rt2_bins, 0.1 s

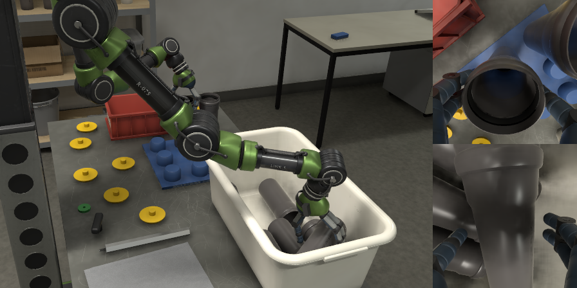R 625 -450 142, 18 -28 -94, 56 -75 34, 100, tips 0 -59 145, 12 58 147, -12 58 147. L 492 368 192, 0 0 -100, 74 -67 -1, 75, tips 0 46 145, 12 -47 147, -12 -46 147. Base. Camera -37 -1298 1038, 32 80 -50, 93 -35 4

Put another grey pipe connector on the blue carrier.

0 128 128 128 128 128 128 51 128 128 128 128 128 128 128 128 128 128 128 128 128 128 128 132 128 128 128 128 128 128 128 128 128 128 128 128
